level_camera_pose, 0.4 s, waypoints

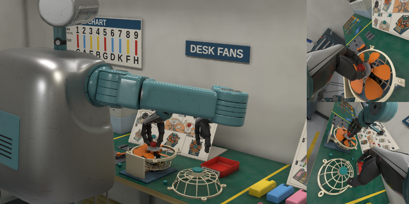R 176 510 1495, 0 100 0, -26 0 97, 44, tips 15 6 124, 16 87 125, 6 44 74. L 5 562 1675, 0 100 0, 79 0 -61, 24, tips 15 -23 124, 24 -61 125, 7 -62 125. Base. Camera 1478, 0 23 97, 100 -1 0
R544627624500600500474500597044t500500500i500500500m500500500 L501640669500600500579500439024t500500500i500500500m500500500 B500500500

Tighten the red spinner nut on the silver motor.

R544627624500600500473500596045m500500499 L502641669500600500508500400004t501480496i498507498m499509497
